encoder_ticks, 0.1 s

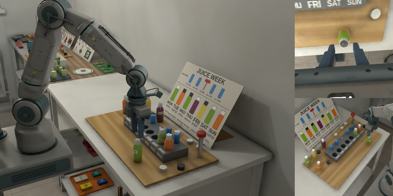R joints 30 14 -6 119 2 47 -38, 394 -241 982, 0 0 -100, 1 -100 0, 40. Torso joints 508. Base. Camera -107 -1207 1576, 45 80 -38, 87 -49 1
2390,2211,1974,3402,2071,2579,1611,40,508,0,0,2048

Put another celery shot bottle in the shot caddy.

2395,2216,1976,3406,2079,2568,1602,43,508,0,0,2048
